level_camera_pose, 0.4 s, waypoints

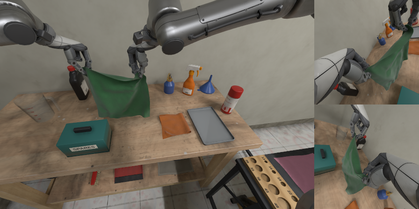R -68 245 446, 0 100 0, -70 0 72, 0, tips 18 45 133, 25 60 135, 7 59 134, -11 47 61. L -296 247 474, 1 100 0, -44 1 -90, 0, tips 18 -45 133, 25 -59 135, 7 -57 134, -11 -47 60. Base. Head -8 42. Camera 735, 0 67 74, 100 0 0
R483561361500600500430500572000t500500500i500500500m500500500r500500500 L426562369501600500456501410000t500500500i500500500m500500500r500500500 B500500500 E500500

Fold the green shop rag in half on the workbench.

R483562361500600500429500571000t500503499i500498499m500499499 L426562368500600500455500411000t501487495i499507497m499506497r500501500
